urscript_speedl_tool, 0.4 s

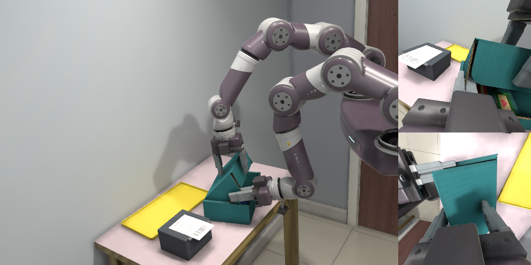R 37 633 1141, 10 99 -4, -95 11 29, 74. L 30 677 1053, -93 24 29, 30 0 95, 6. Base. Camera 777, -5 39 92, 99 12 0

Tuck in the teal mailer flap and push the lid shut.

speedl(in_tool([0.002, -0.001, -0.002, 0.03, -0.01, 0.00]), a=5) # right
rq_move(66) # right
speedl(in_tool([-0.002, -0.001, 0.000, 0.00, -0.01, -0.01]), a=5) # left
rq_move(199) # left
set_base([0.000, 0.000, 0.000])
